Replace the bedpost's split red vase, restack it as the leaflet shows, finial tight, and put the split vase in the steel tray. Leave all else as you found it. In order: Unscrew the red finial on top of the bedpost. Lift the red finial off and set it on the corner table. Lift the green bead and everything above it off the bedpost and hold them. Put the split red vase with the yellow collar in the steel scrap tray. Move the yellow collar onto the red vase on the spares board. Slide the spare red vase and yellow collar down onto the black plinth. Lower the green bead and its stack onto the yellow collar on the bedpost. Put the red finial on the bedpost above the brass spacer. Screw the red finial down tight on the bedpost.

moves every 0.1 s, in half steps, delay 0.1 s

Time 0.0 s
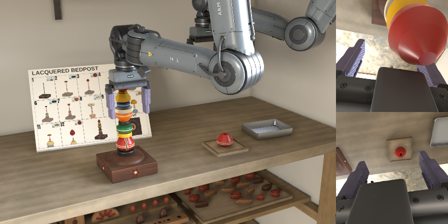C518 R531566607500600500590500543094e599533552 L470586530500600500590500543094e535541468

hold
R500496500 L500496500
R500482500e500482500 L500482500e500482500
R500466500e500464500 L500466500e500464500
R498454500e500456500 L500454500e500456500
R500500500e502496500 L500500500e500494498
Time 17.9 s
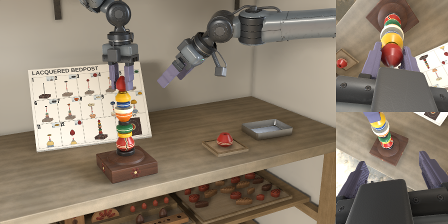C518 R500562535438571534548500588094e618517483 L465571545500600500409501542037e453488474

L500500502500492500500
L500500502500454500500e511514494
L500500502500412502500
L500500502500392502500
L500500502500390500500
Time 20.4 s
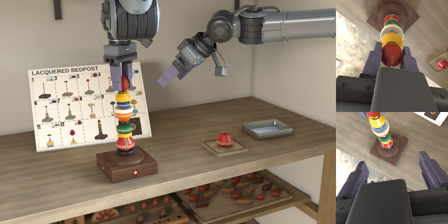C518 R500562535438571534548500588094e618517483 L465571545500600500548500588036e481510457

L502500500500392500500
L502500500500392500500
L502500500500392500500
L502500500500392500500
L502500500500392500500
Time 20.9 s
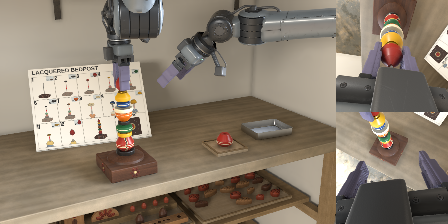C518 R500562535438571534548500588094e618517483 L465570545500600500448500586036e484510458

L502500502500392500500
L500500502500392500500e509492517
L500500502500392500500
L500500502500390500500
L500500502500392500500
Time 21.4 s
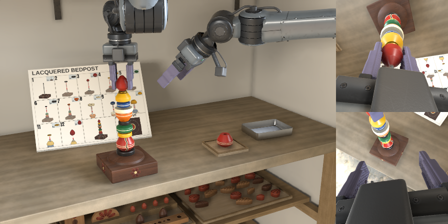C518 R500562535438571534548500588094e618517483 L465570545500600500400500498036e486508462

L500500502500392500500
L500500502500398500500
L498500500500438500500
L498500500500480500500
hold
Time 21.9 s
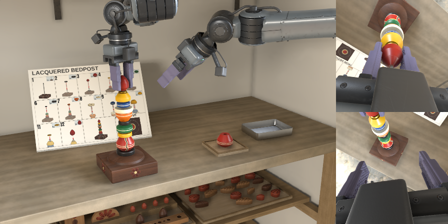C518 R500562535438571534548500588094e618517483 L465570545500600500432500427036e491502470

hold
L498500500500502500511
hold
hold
L500500500500500500500
hold
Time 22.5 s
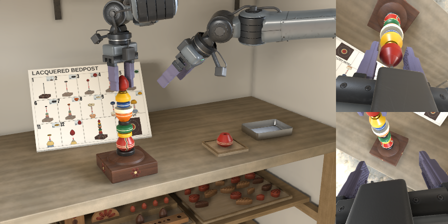C518 R500562535438571534548500588094e618517483 L465570545500600500432500427047e491502470

hold
L500500500500526500500e492508487
L500500502500570500500
L498502500500598500500
L500500500500608500500
